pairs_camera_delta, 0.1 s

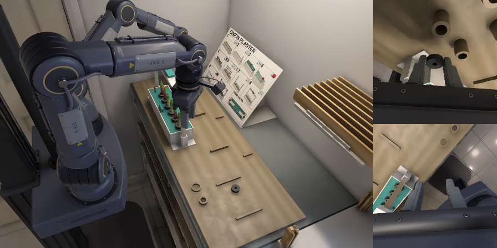R 5 -15 830, 0 73 68, -39 63 -67, 38. L -67 -211 1359, -14 92 36, 94 24 -25, 29. Base. Camera 854, 0 -73 -69

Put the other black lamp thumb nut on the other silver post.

R: position x=+0 y=+0 z=+0 | L: position x=+7 y=-14 z=-26 rotation rx=+0.5 ry=-6.9 rz=-6.5 grip=-29 | base forward=+0 left=+0 turn_left=+0.0
